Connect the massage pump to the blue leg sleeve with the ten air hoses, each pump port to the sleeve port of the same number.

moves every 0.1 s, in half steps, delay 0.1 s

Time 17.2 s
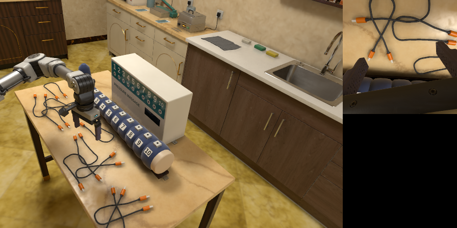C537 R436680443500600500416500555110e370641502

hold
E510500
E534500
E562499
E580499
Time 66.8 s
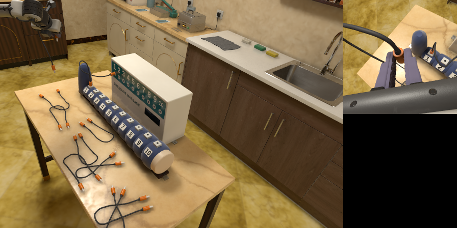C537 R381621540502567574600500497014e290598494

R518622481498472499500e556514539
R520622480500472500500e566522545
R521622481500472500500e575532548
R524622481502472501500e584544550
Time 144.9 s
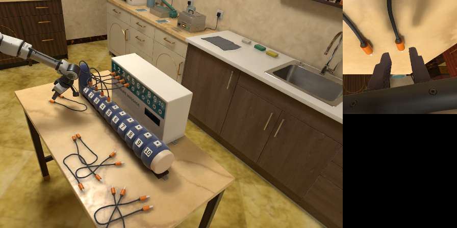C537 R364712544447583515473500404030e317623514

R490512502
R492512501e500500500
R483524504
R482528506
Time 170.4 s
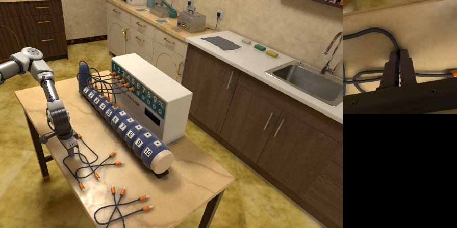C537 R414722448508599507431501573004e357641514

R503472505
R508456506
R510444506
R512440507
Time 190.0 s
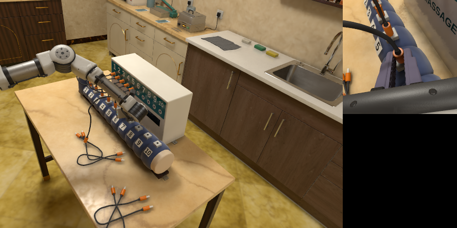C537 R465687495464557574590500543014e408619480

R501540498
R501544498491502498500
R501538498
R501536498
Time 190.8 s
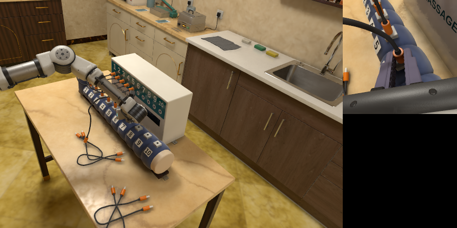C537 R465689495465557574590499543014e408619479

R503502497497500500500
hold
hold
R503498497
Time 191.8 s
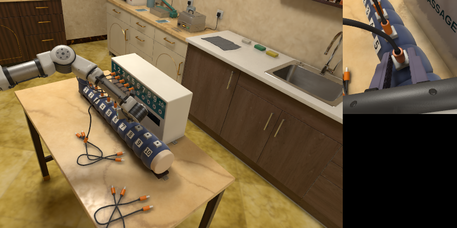C537 R465688495465558574590500543029e408619479

R501500498
R506500487
R508498472499502502500
R494498451493508505500
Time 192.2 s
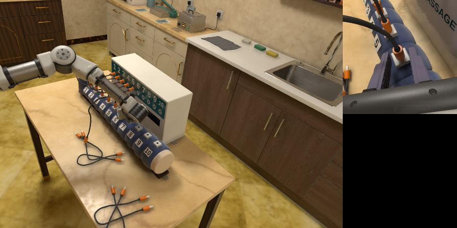C537 R466688493465558574590500543029e408619479

R476502435486516507500e489480507
R445510435478526510500e468466528
R420518440473532514500e454468545
R407522445471536515500e446472551
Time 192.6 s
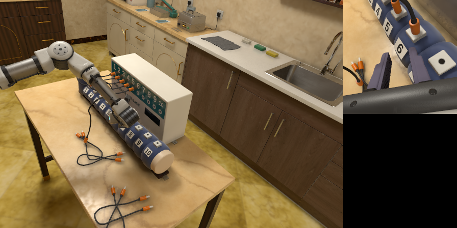C537 R456690479473565571596512526029e403614483

R406524444471538515500e447478547
R406526444473542516500e450486544
R409532447473544516500e452492541
R417542456471550515500e451498540
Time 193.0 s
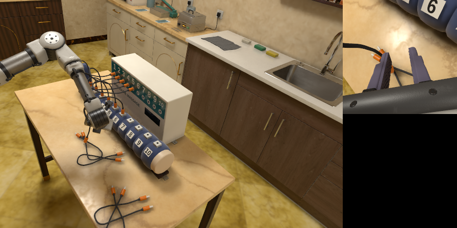C537 R437695467486576564597524492029e393610492

R431552468471556515500
R456556484476552513500
R480552499481542510500
R495532503489524507500
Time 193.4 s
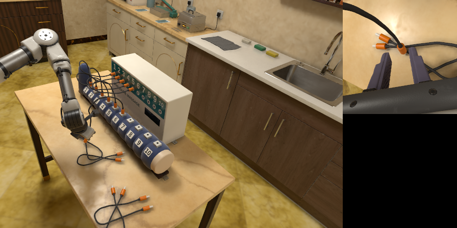C537 R427706463500585553585528454029e384613500

R499512502496510502500
hold
hold
R507502514505488494500
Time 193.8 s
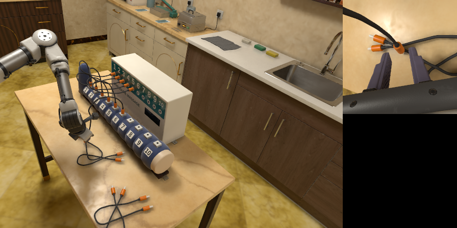C537 R426707463502586551582528450029e383613501

R515504523510478488500
R518508528512476486500
R515512529510478488500
R509518526506486492500e507508498
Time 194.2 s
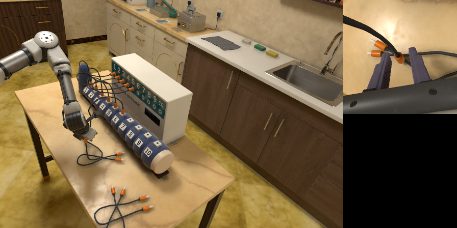C537 R429709469500582557591523466029e385616500

R505522522504494495500
R500522518
R499524517
R500524516
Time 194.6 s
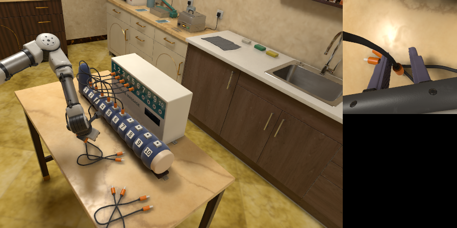C537 R430713473500581559592522469029e385617500

R500522516500500500521
R501514508
hold
R500500500
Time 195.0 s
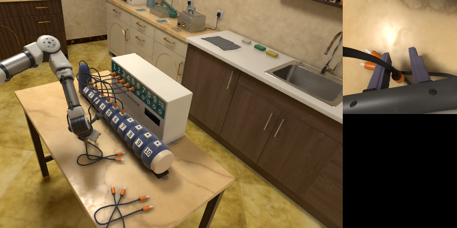C537 R430717475500581558592522469029e384620501

hold
hold
R498500499
R492500488
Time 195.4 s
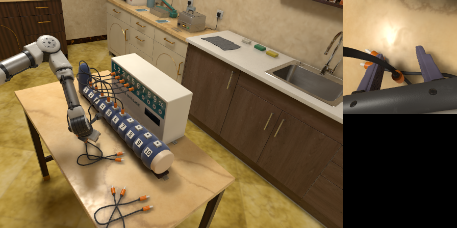C537 R430716475500581559592522469050e384620501

R484500476
R479502469
R479502472
R486502483
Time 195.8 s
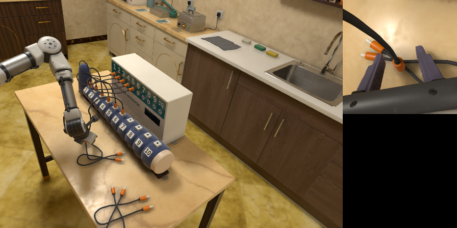C537 R426717470501581559592522469050e386621501

R495500493
hold
R500500500500500500460
R500500500500500500460
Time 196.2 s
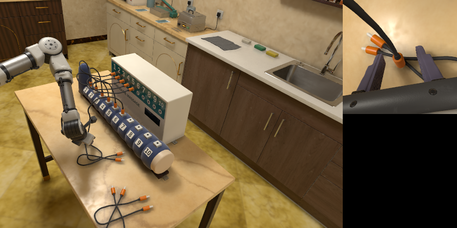C537 R425717469500581559592522469050e386621500

R500500500500500500460
hold
R500500500500500500460
R500500500500500500470
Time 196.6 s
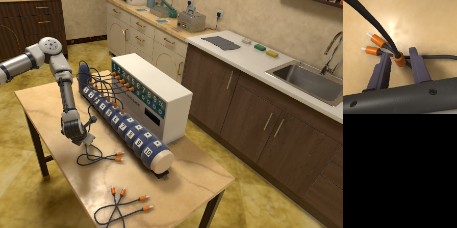C537 R425717469500581559592522469023e386621500

hold
hold
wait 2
R501480498498496496500
R503458497498488487500e485470503
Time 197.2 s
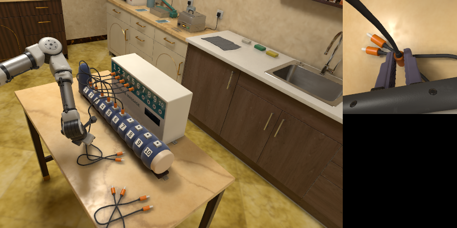C537 R425716469500581559592522469014e386621500

R508436499496472473500
R514426502494458461500
R518428507492448451500
R519436511490442447500
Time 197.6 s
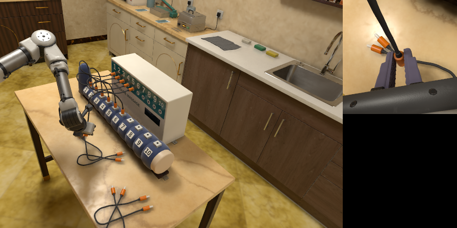C537 R428701469506583555600495496014e378614504

R521446510488438446500e456496521
R521452510485438446500e459498518
R521454512483438446500e457502516
R522452514481438448500
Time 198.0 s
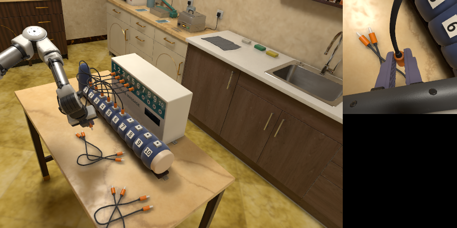C537 R432690471515585551582461541014e368613508

R522454514480436449500
R524454512479436448500
R524454512477436449500
R526452516476436451500e471520512
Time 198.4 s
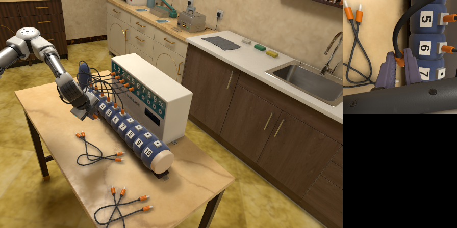C537 R437680474524586546537448577014e361618511

R527452520472436453500e474520509
R530452523471436454500e475524511
R536452528469436456500e481530510
R541452535469438456500e486530507
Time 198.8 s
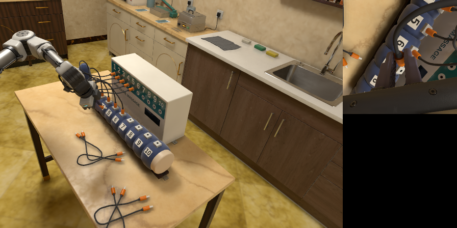C537 R444670479532586540481464591014e356623514

R553452552470442461500e489526507
R564456567472448466500e500524503
R570476578476458472500e510528501
R569502582483468480500e513532500
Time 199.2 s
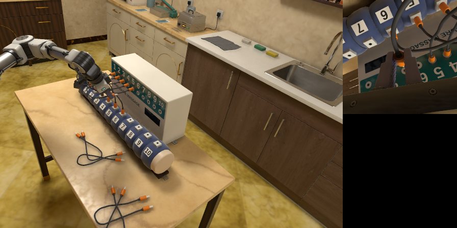C537 R454661490538585536445490583014e355627514

R556534576489482488500e511530499
R542554565497492495500
R531556550
R523546535
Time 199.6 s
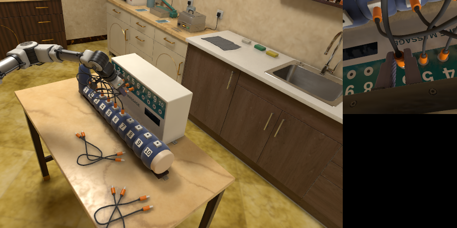C537 R466669506540585535434500575014e358635514

R513528519
hold
hold
hold
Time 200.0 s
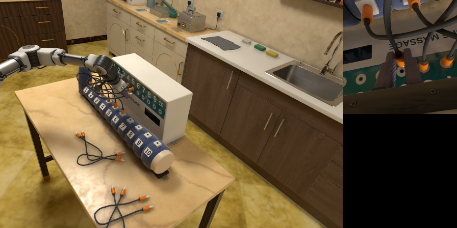C537 R468673508540585535435500576014e359637514

hold
R516502509497502503500
R532502514495502506500
R532502514
R521500512499500502500
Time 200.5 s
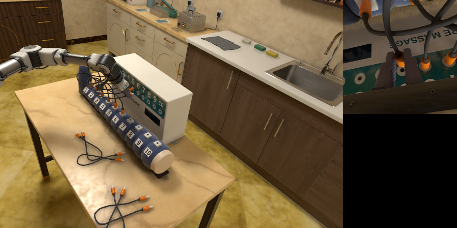C537 R471673510539586533436500576014e362637513

R515498513
R514500512e510492498
R514502512
R514500512
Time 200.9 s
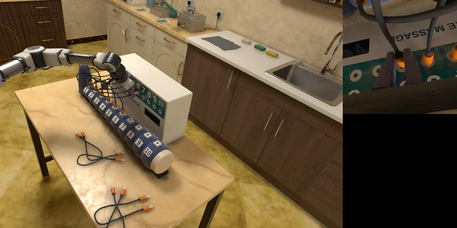C537 R475673512538587532436500576014e365636512

R514500514
R517500517503498497500
R519500518
R520500522504500495500
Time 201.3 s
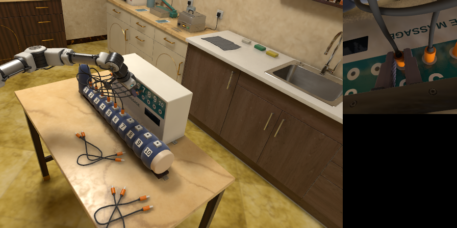C537 R477673514537587532435500576014e368636511

R525502526
R530502530505500494500
hold
hold
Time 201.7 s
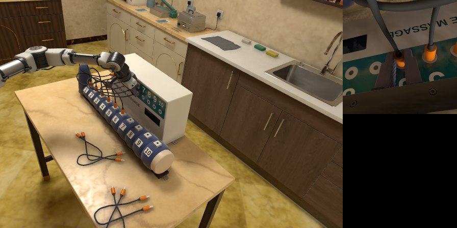C537 R478673515537588531436500577014e369636511

R516500519
R508500512502498494500
R502500507
R497498503503500497500
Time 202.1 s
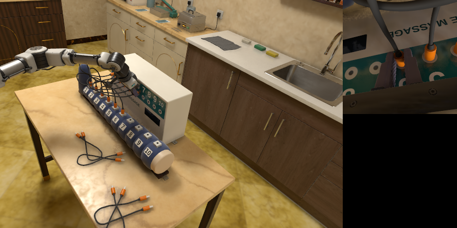C537 R478673515537587531436500577014e368636511

R496498502501500498500
hold
hold
R500498500500500500500
hold
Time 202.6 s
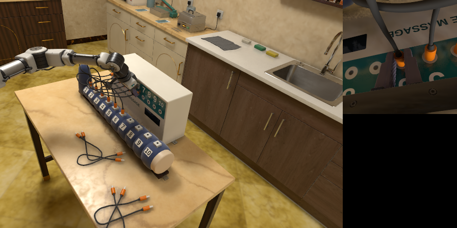C537 R478673515538587532436500577014e367637511

hold
hold
R500500500
hold
hold
hold
R500500500500500500515
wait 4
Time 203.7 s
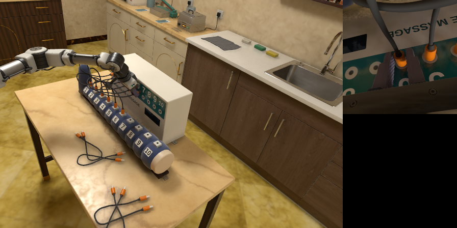C537 R478673515538587532436500577027e368637511

hold
R498494499499500502500
R490472494492498509500
R483446489483498520500
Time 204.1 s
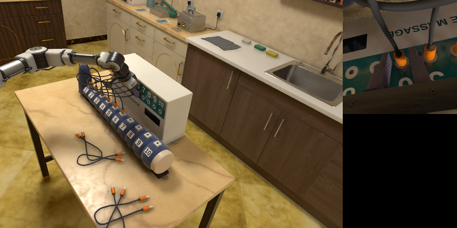C537 R477671514536588530436500577029e368636511

R479420482476498529500
R472406477470500535500e549432473
R469398474468500538500e554422464
R465400470469498537500e545410459
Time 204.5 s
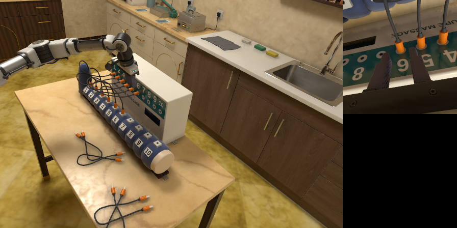C537 R472653510513598511435500576029e378622506

R448420456479490532500e509408471
R427448444491484524500e467418493
R411484432502478513500e432446516
R404512427512474505500e417470527
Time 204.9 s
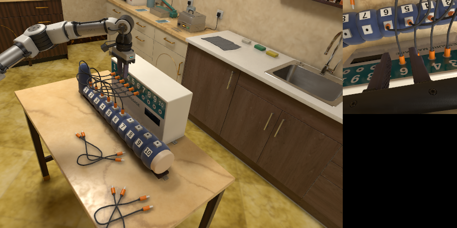C537 R461641501497600502430496572029e377609502

R401528425516472500500e418482525
R403534426518470500500e428482517
R406550431521464497500e438484511
R415568439524460497500e460500511
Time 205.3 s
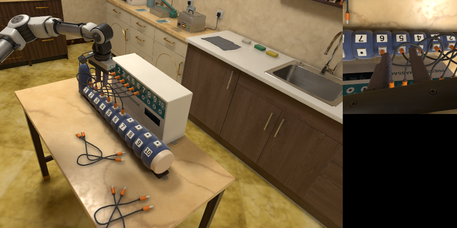C537 R440647485494599514417488554029e361603507

R431590452526458493500e479510509
R447606466529456490500
R460614479530456489500
R469618487530458486500
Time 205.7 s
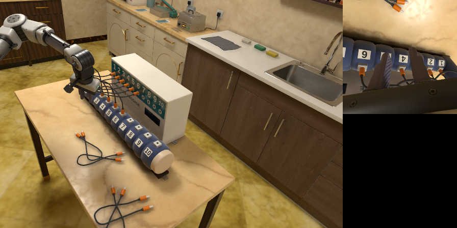C537 R426669476492594533403485519029e357604508

R474620491529460485500e548526496
R477622493529462485500e559538495
R481622497526468485500e562552495
R486618498520476486500e556564495
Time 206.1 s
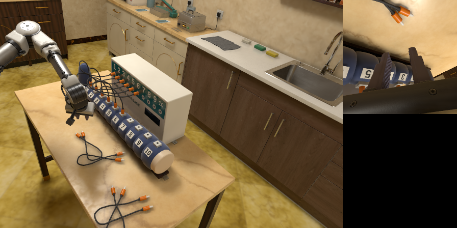C537 R421692475490587548401493492029e365609508

R492602501512484489500e542560496
R496578505505492494500e525548498
R499542504
R500514500500500500500
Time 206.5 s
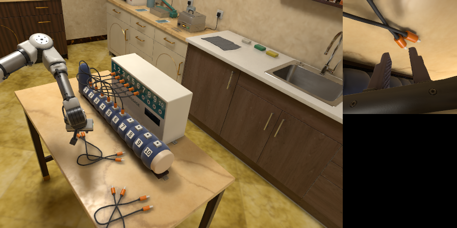C537 R420711476490584553402500482029e375621507

hold
hold
R498500509498486499489
R497502516496474499500
